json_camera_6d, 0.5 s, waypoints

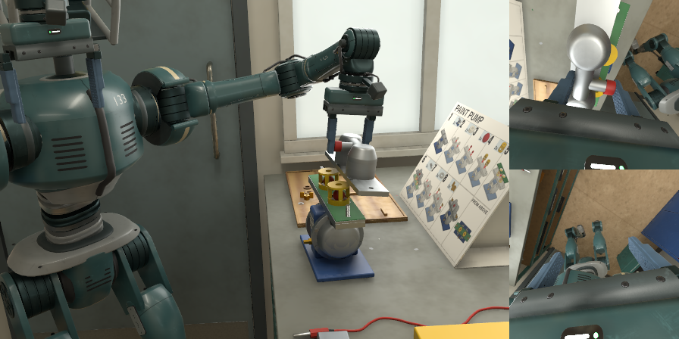R -284 -92 757, 6 95 31, -71 26 -65, 110. L 192 -45 1066, -6 95 30, -99 -3 -10, 61. Base. Camera 558, -6 -95 -31
{"right": {"position": [-0.284, -0.092, 0.757], "rotation": [0.701, 0.185, -0.688, -0.710, 0.260, -0.654], "gripper": 0.110}, "left": {"position": [0.192, -0.045, 1.066], "rotation": [0.082, 0.305, -0.949, -0.995, -0.033, -0.097], "gripper": 0.061}, "base": [0.000, 0.000, 0.000]}

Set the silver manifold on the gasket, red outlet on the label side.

{"right": {"position": [-0.284, -0.092, 0.757], "rotation": [0.701, 0.184, -0.689, -0.710, 0.260, -0.654], "gripper": 0.110}, "left": {"position": [0.164, -0.043, 1.080], "rotation": [0.082, 0.300, -0.950, -0.989, -0.093, -0.115], "gripper": 0.051}, "base": [0.000, 0.000, 0.000]}
